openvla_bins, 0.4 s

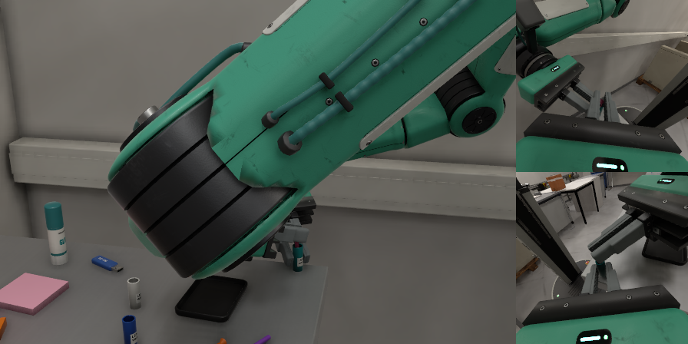R 57 125 894, 27 69 -68, -96 11 -27, 15. L 56 89 871, 78 15 61, 56 28 -78, 8. Camera 438, 0 -94 -33

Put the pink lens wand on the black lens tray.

128 128 128 128 128 128 26 128 107 120 128 128 128 13
